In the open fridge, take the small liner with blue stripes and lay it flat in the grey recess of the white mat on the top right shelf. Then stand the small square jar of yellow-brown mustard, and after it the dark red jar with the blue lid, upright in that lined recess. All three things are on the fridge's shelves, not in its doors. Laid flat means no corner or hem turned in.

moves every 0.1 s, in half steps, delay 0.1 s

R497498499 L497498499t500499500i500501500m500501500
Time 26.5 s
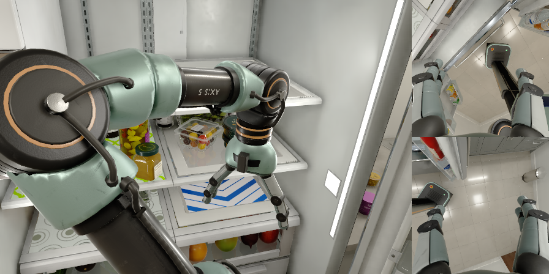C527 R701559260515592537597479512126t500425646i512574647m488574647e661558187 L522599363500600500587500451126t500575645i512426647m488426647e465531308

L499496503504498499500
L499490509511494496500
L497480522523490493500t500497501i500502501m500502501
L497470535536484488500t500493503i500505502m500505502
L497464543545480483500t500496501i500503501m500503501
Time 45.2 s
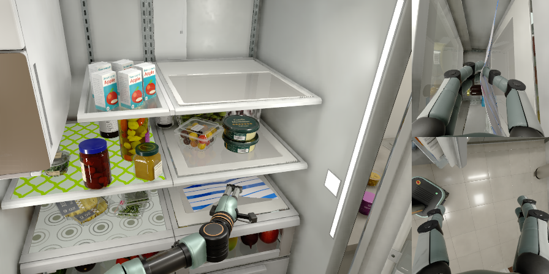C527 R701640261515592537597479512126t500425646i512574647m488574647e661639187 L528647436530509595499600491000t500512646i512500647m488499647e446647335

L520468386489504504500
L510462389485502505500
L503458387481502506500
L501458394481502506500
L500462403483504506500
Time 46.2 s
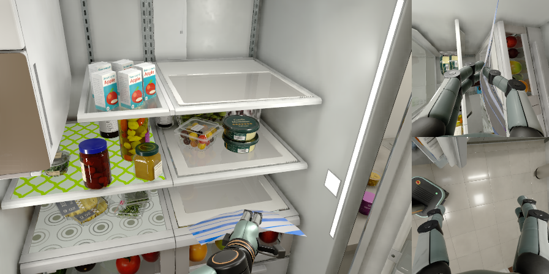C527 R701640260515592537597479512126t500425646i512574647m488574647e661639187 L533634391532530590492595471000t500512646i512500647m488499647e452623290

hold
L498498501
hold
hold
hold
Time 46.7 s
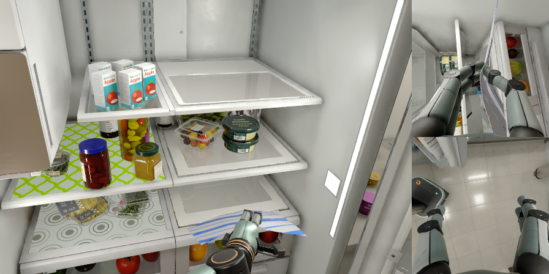C527 R701640260515592537597479512126t500425646i512574647m488574647e661639187 L533634391532530590492595471000t500512646i512500647m488499647e452624290

hold
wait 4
R498494501 L500494500
R498484501e500486500 L500484500e503484497
R499474498e502476499 L497472499e500474500
R499464498e504468499 L497464499e497464503
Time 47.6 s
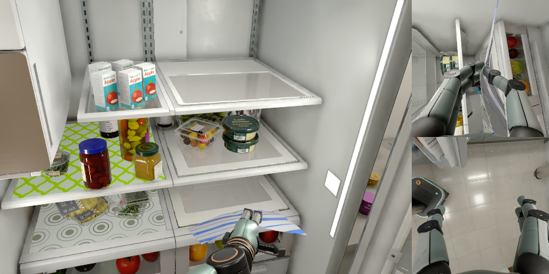C527 R701639260515592537597479512126t500425646i512574647m488574647e661637187 L533632391532530590492595471000t500512646i512500647m488499647e453622290

R498456501e498456501 L498458501e501458497
R498446501e490444501 L500448500e508450491
R498448501e492446502 L499448498e508452491
R499450498e496450501 L497450499e504452494
R499454498e500456500 L498454501e500456500
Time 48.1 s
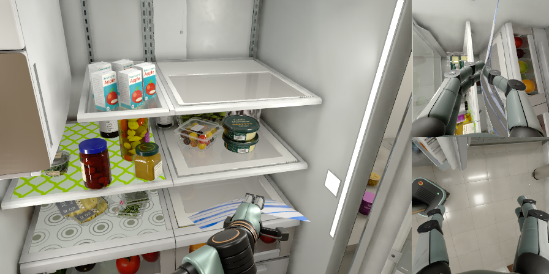C527 R701628260515592537597479512126t500425646i512574647m488574647e660625188 L533621391532530590492595471000t500512646i512500647m488499647e453611288

R498458501e502460499 L498460501e499458503
R498458501e502460499 L498458501e498458501
R498454501e500456500 L498454501e501456497
R499454498e500456500 L497456499e502456499
R499458498e502460499 L499460498e498458501
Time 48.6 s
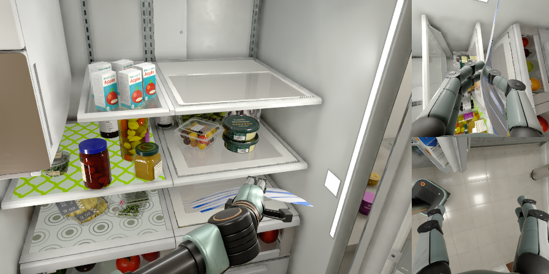C527 R701616260515592537597479512126t500425646i512574647m488574647e660614188 L533609391532530590492595471000t500512646i512500647m488499647e454600288

R498456501e502458499 L499458498e500458500
R498456501e502458499 L498456501e498456501
R498454501e500456500 L498454501e500456500
R498458501e502460499 L498458501e499458503
R500456500e500458500 L497456499e502456499
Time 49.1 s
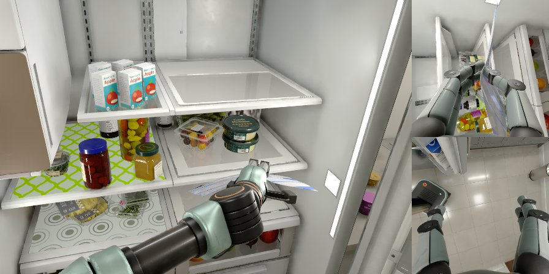C527 R701606260515592537597479512126t500425646i512574647m488574647e660603188 L533599391532530590492595471000t500512646i512500647m488499647e453589288

R499456498e500458500 L497456499e500456500
R499454498e500458500 L498454501e500456500
R497454499e500456500 L498456501e500456500
R498458501e502460499 L498460501e500458500
R498456501e500458500 L497458499e501458497
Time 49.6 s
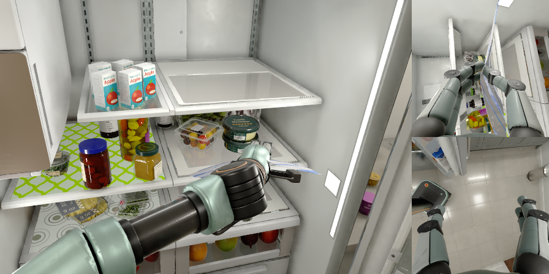C527 R701594260515592537597479512126t500425646i512574647m488574647e660592188 L533587391532530590492595471000t500512646i512500647m488499647e453578289

R498458501e502460499 L499458498e500458500
R497458499e502460499 L499456498e498458501
R497462499e506466498 L498462501e496460506
R500468500e512474498 L498470501e489466512
R500480500e510484499 L498482501e492478509
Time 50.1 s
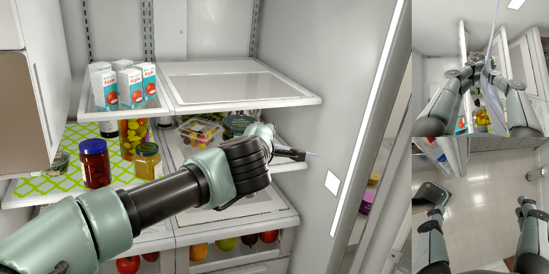C527 R701584260515592537597479512126t500425646i512574647m488574647e660582188 L533577391532530590492595471000t500512646i512500647m488499647e453567289

R498490501e504492499 Le497490503
Re498498501
L497496499
hold
hold
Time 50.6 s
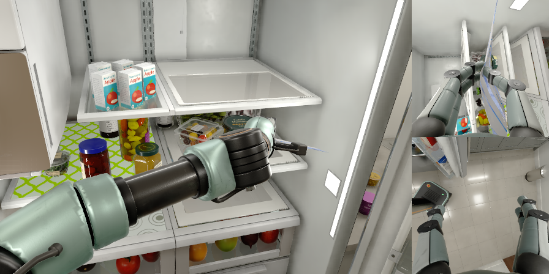C527 R701582260515592537597479512126t500425646i512574647m488574647e661580187 L533575391532530590492595471000t500512646i512500647m488499647e452565290

hold
L496488499502500499500
L491474499506500498500
L484452495510500497500
L477434493513500496500
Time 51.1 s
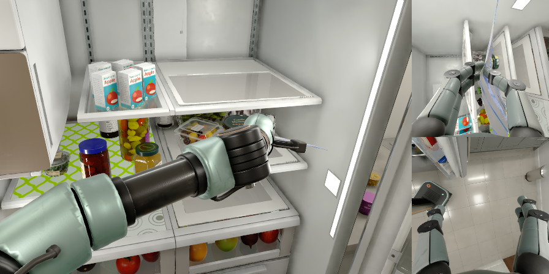C527 R701582260515592537597479512126t500425646i512574647m488574647e661580187 L532572391532528590493596473000t500512646i512500647m488499647e451565290

L472416492517502494500
L470406491521502493500
L468400492523502493500
L468402492523502493500
L468408493521502493500
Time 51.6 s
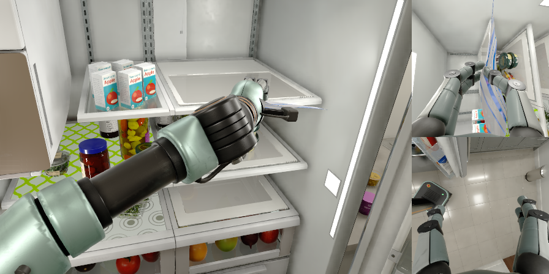C527 R701582260515592537597479512126t500425646i512574647m488574647e661580187 L526551389534513593497599487000t500512646i512500647m488499647e449569286

L473420494516500493500
L482442495511500494500
L491464497508500498500
L495482497
hold
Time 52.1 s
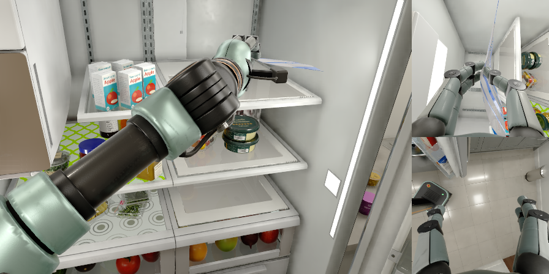C527 R701582260515592537597479512126t500425646i512574647m488574647e661580187 L520534388535499594502600500000t500512646i512500647m488499647e449569283

L496498501502500499500
hold
hold
hold
hold
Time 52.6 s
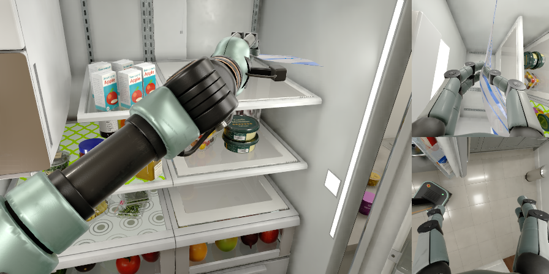C527 R701581260515592537597479512126t500425646i512574647m488574647e661580187 L520533388535498594502600501000t500512646i512500647m488499647e449570283

L500500500
hold
L501500502
hold
hold
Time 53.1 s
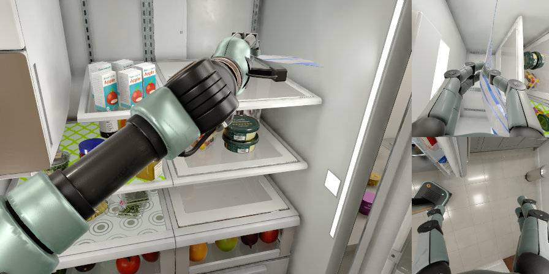C527 R701582260515592537597479512126t500425646i512574647m488574647e661580187 L520533388535498594502600501000t500512646i512500647m488499647e449569283

hold
hold
hold
hold
hold
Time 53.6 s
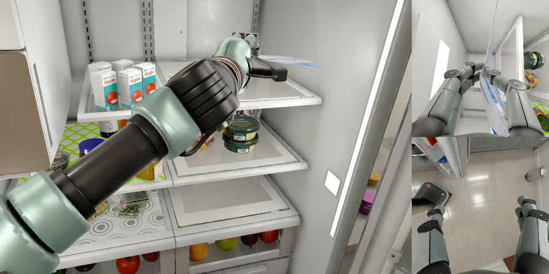C527 R701582260515592537597479512126t500425646i512574647m488574647e661580187 L520533388535498594502600501000t500512646i512500647m488499647e449569283

hold
hold
L499500511
L502500527
L504502551498502501500
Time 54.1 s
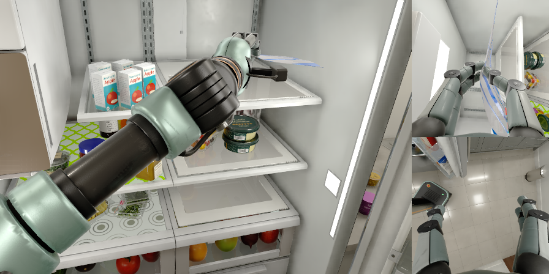C527 R701581260515592537597479512126t500425646i512574647m488574647e661580187 L520533389535498594502600501000t500512646i512500647m488499647e449569284

L506504572
L507506586498502501500
L508504590498502501500
L508504590498504501500
L510502587
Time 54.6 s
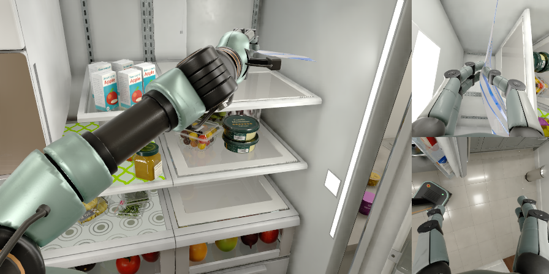C527 R701581260515592537597479512126t500425646i512574647m488574647e661580187 L522534407537500593502600499000t500512646i512500647m488499647e453563296

L510502587500502500500
L509502585498502501500
L508504588
L508504588498502501500
L504508585498502501500
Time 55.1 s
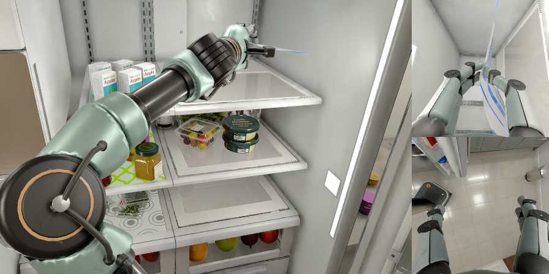C527 R701582260515592537597479512126t500425646i512574647m488574647e661580187 L526535430539502592501600497000t500512646i512500647m488499647e463556311

L502514577496502501500
L497530562491500505500
L497546541485500507500
L499554509485500507500
L501556485489500504500
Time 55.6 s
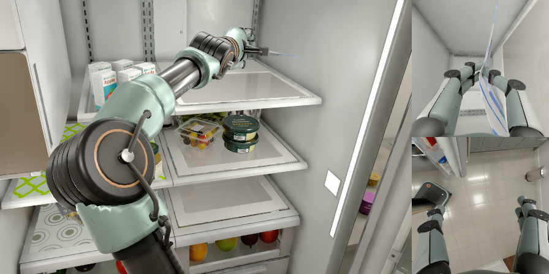C527 R701582261515592537597479512126t500425646i512574647m488574647e661580187 L527543448540510591498599490000t500512646i512500647m488499647e472553324

L503558472489500504500
L505556471489500506500
L505546477491500505500
L503530484494500502500
L501518491496500501500
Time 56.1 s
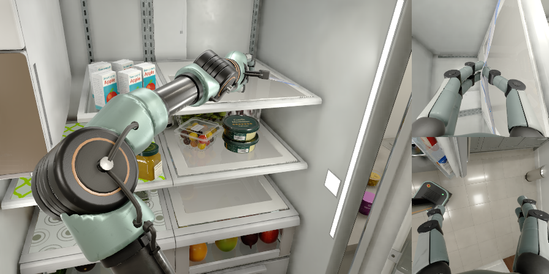C527 R701581260515592537597479512126t500425646i512574647m488574647e661580187 L528557444539520590493598481000t500512646i512500647m488499647e467556322

hold
hold
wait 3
L497498497
hold
hold
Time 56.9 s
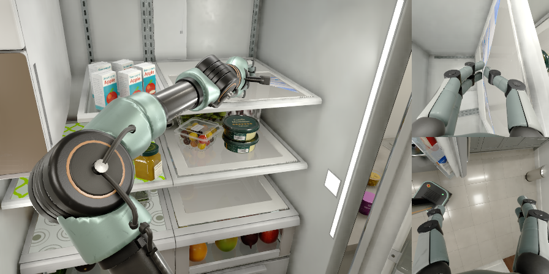C527 R701582261515592537597479512126t500425646i512574647m488574647e661580187 L528560443539522589493598479000t500512646i512500647m488499647e466557322

hold
L497498497498496494500
L495500497496494487500m500509495
L493504498492488475500t500491496i500504497m500505496
L489506499488482464500t500495498i500497499m500498498
L489508497486480458500t500505500i500485500m500486499
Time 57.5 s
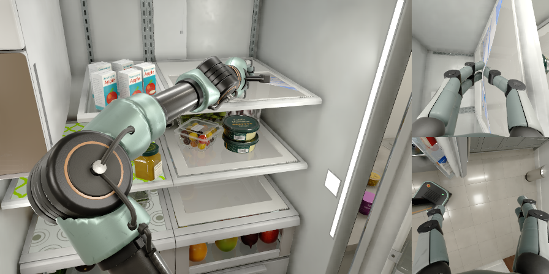C527 R701582260515592537597479512126t500425646i512574647m488574647e661580187 L528560443537521590503597476000t500512646i512500647m488498647e465557322

L487508498485478454500t500499500i500491500m500493499
L487508500485476452500t500509500i500484500m500485500
L487508500485476452500t500503500i500494500m500495500
L489508499485478452500t500511500i500489500m500489500
L489508499484478451500t500503500i500497500m500497500
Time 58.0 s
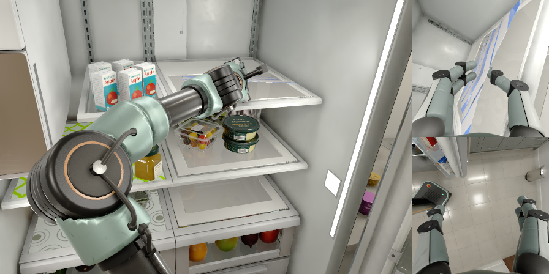C527 R701582261515592537597479512126t500425646i512574647m488574647e661580187 L525562443527521594544584469016t500517646i512484646m488484646e465556322

L487508500485476452500t500510500i500490500m500489500
L487508498483476453500t500503500i500496500m500496500
L489506497485476452500t500510500i500489500m500489500
L489506499485478452500t500503500i500497500m500497500
L487508500485478454500t500510500i500490500m500491500
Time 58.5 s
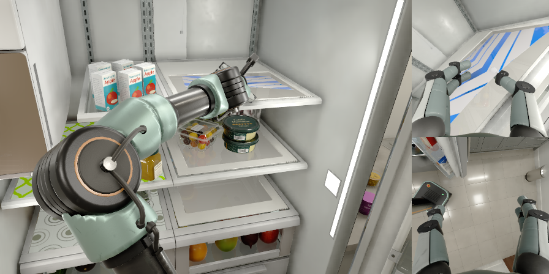C527 R701582261515592537597479512126t500425646i512574647m488574647e661580187 L522565443518525595580553471034t500526646i512475647m488475646e468554321

L487506500487480460500t500503500i500497500m500497500
L489504499490484470500t500507500i500493500m500493500
L494502500494490481500
L497500499497496490500
L497498497
